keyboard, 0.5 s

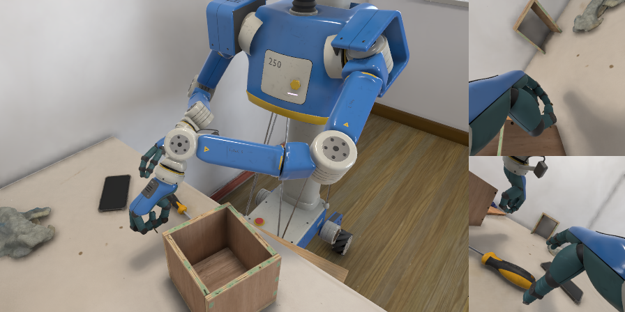R -206 651 791, -23 81 -54, -63 -55 -55, 96, tips 15 -12 123, 23 106 124, 6 106 125. L -185 628 558, 8 99 -10, 77 1 64, 0, tips 18 -37 106, 20 -51 107, 6 -44 66. Base. Camera 1443, 0 59 81, 100 0 0

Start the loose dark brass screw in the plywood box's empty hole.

L> d22 r31 s15 e1 thumb 0 1 1 index -1 -2 1
